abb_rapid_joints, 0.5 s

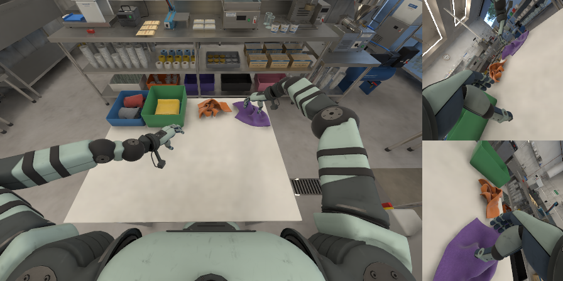R joints 98 23 50 38 22 -49 -96, 679 -216 881, 2 3 -100, 53 84 4, 60, tips 13 3 104, 18 76 105, 3 76 105, -11 76 102. L joints 101 70 62 133 15 30 -82, 467 150 903, 31 -20 -93, -78 50 -37, 70, tips 12 2 105, 17 -81 106, 3 -81 106, -10 -81 102. Torso joints 687. Base. Head 0 56. Camera 126 1 1408, 56 0 -83, 0 -100 0
T_ROB_R: MoveAbsJ [97.7,22.7,49.9,37.6,22.4,-49.4,-96.2], vmax, fine, tool0;
T_ROB_R: g_MoveTo 59.9;
T_ROB_R: Set_thumb [12.7,3.3,104.2];
T_ROB_R: Set_index [18.0,75.8,105.0];
T_ROB_R: Set_middle [3.3,75.7,105.0];
T_ROB_R: Set_ring [-10.6,76.0,102.5];
T_ROB_L: MoveAbsJ [101.1,69.5,62.2,133.5,15.4,29.7,-82.4], vmax, fine, tool0;
T_ROB_L: g_MoveTo 69.9;
T_ROB_L: Set_thumb [12.5,1.9,104.5];
T_ROB_L: Set_index [17.3,-80.5,105.6];
T_ROB_L: Set_middle [3.0,-80.6,105.6];
T_ROB_L: Set_ring [-10.4,-81.1,102.1];
Set_torso [687.5];
Set_base [0.0,0.0,0.0];
Set_head [0.0,56.0];

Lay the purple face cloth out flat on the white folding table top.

T_ROB_R: MoveAbsJ [96.3,23.3,49.8,39.1,21.3,-47.8,-96.9], vmax, fine, tool0;
T_ROB_R: g_MoveTo 60.2;
T_ROB_R: Set_thumb [12.8,3.0,104.2];
T_ROB_R: Set_index [18.0,76.0,105.0];
T_ROB_R: Set_middle [3.3,75.3,105.0];
T_ROB_R: Set_ring [-10.6,76.2,102.5];
T_ROB_L: g_MoveTo 70.0;
T_ROB_L: Set_thumb [12.5,1.8,104.5];
T_ROB_L: Set_index [17.3,-81.1,105.5];
T_ROB_L: Set_middle [3.0,-80.8,105.6];
T_ROB_L: Set_ring [-10.4,-81.3,102.0];
Set_base [0.0,0.1,0.0];
